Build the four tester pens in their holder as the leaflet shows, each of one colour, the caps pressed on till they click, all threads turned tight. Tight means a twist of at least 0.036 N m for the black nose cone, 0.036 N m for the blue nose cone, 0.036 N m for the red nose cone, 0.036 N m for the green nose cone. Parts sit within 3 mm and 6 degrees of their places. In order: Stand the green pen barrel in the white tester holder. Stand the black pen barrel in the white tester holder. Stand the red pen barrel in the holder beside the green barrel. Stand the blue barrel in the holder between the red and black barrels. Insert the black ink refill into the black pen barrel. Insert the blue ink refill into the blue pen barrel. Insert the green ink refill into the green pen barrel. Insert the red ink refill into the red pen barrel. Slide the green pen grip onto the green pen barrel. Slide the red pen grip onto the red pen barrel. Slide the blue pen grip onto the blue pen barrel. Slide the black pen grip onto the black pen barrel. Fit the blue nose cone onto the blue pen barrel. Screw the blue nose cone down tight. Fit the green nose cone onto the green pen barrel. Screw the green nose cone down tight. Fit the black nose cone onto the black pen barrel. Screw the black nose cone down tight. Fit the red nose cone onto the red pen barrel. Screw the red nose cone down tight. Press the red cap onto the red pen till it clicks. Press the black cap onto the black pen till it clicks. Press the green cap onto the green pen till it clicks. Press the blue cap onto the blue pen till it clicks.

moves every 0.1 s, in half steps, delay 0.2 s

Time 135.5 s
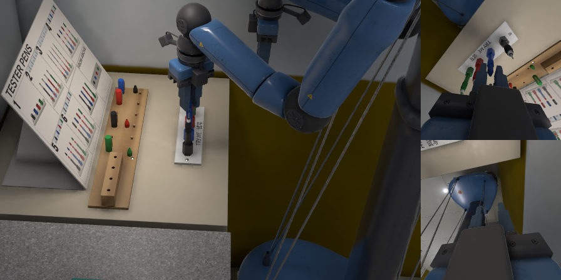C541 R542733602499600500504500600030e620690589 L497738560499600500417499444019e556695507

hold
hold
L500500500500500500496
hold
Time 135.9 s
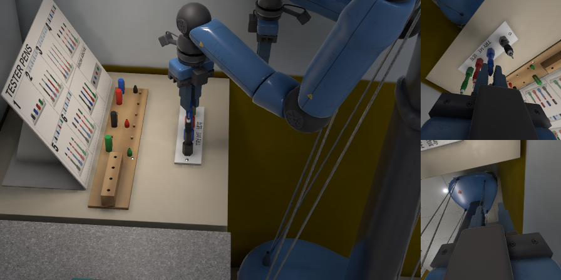C541 R542733602499600500504500600030e620690589 L497738560499600500417499444015e556695507

L500500500500500500497
hold
hold
L500500500500508500500
L500500500500546500500
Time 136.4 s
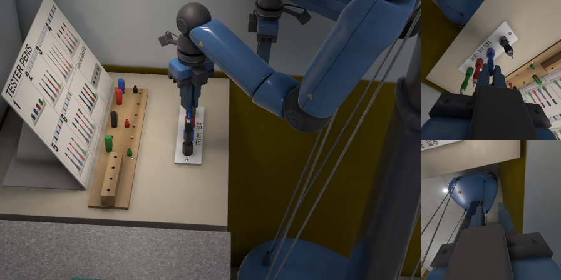C541 R542733602499600500504500600030e620690589 L497738560499600500417499444012e556695507

L500500500500586500500
L500500500500604500500
L500500500500606500500
L500500500500606500500
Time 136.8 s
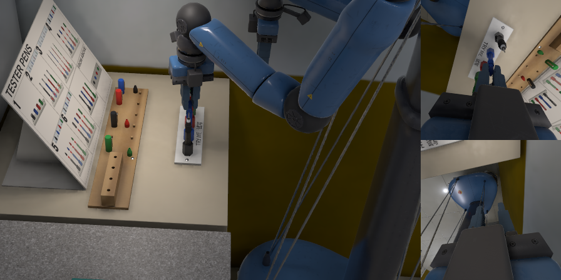C541 R543733602499600500504500600030e620690589 L497738560499600501400499496012e556695507

L500500500500608500500
L500500500500608500500
L500500500500606500500
L500500500500606500500
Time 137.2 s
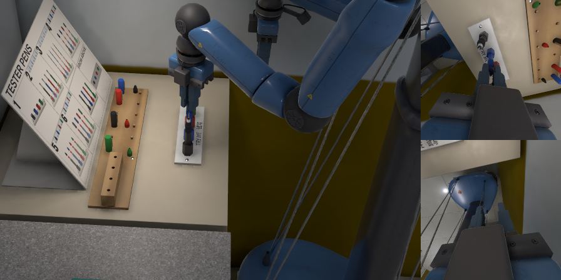C541 R543733602499600500504500600030e620690589 L497738560500600501430499571012e555695507

L500500500500608500500
L500500500500608500500
L500500500500606500500
L500500500501606502500
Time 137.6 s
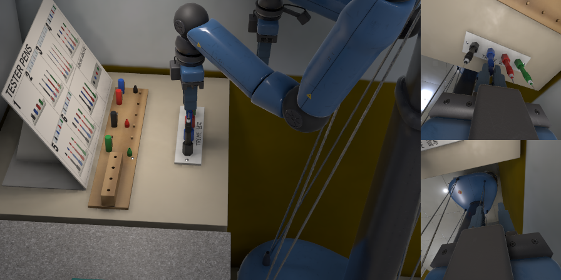C541 R542733602499600500504500600030e620690589 L497738560501600501495499600012e555695507

L500500500501606502500
L502500499500608500500
L500500500500608500500
L500500500500606500500
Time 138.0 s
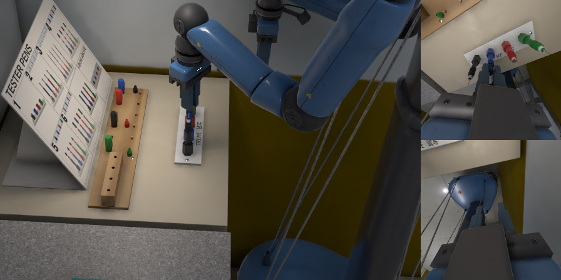C541 R542733602499600500504500600030e620690589 L497738560502600500577499564012e555695507

L500500500500606500500
L500500500500606500500
L500500500501606502500
L500500500501606502500
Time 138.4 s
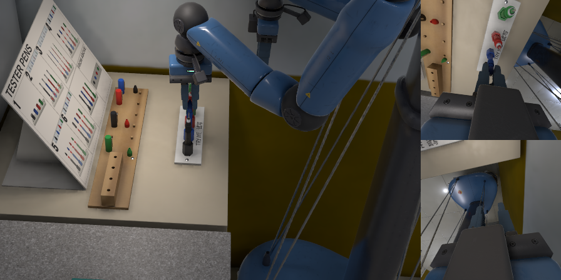C541 R542733602499600500504500600030e620690589 L497738560501600499599498487012e555695508

L500500500500608500500
L499500498500608500500
L499500498501606502500
L500500500501606502500
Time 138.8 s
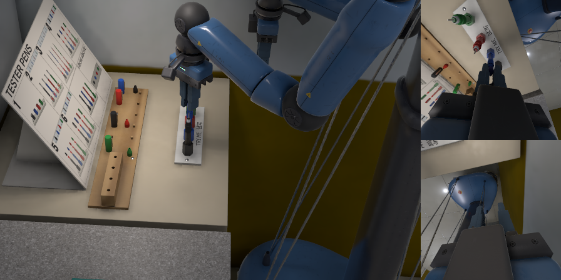C541 R542733602499600500504500600030e620690589 L497738559500600499557499418012e555695507

L500500500500606500500
L500500500500606500500
L500500500500600500500
L500500500500562500500
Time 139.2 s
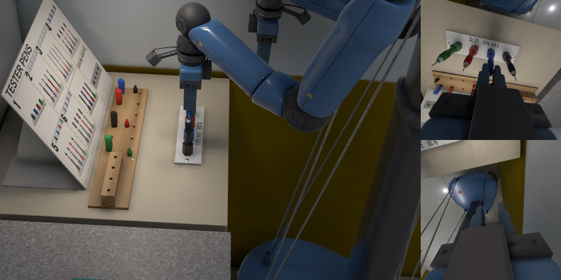C541 R542733602499600500504500600030e620690589 L497738559499600499479499402012e555695507

L500500500500520500500
hold
hold
L500500500500500500507
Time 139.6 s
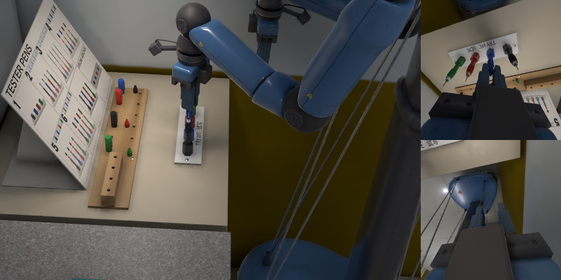C541 R542733602499600500504500600030e620690589 L497738559499600500453499412012e556695507

hold
hold
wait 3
L500500500500474500500
L500500500500430500500
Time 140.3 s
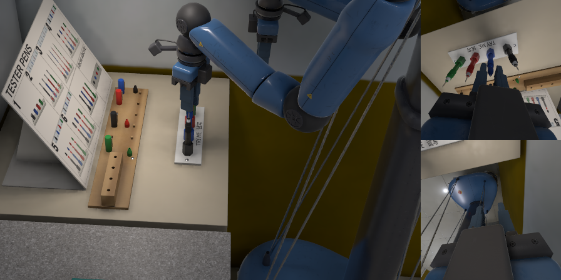C541 R542733602499600500504500600030e620690589 L497738559499600500453499412019e556695507

L500498500500402500500
L500498500500396500500
L500500500500394500500
L502500499500392500500
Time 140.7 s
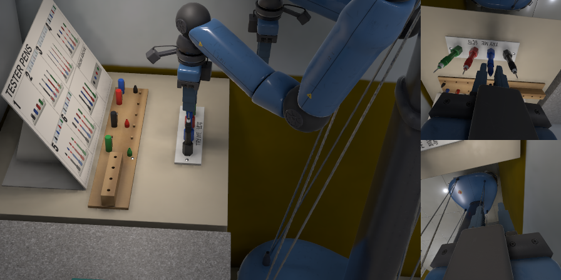C541 R542733602499600500504500600030e620690589 L497738559499600499507499400019e555695507

L502500499500394500500
L500500500500394500500
L500500500500392500500
L500498500500392500500
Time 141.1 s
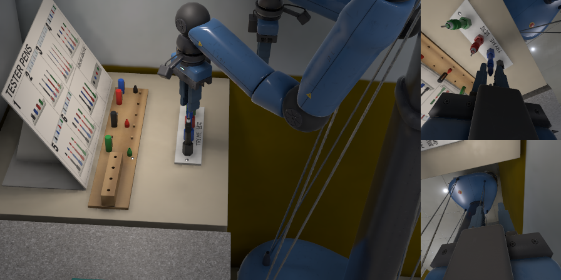C541 R542733602499600500504500600030e620690589 L497738559500600499578499437019e555695507

L502500499500394500500
L500500500502394499500
L500500500502394499500
L500498500500394500500
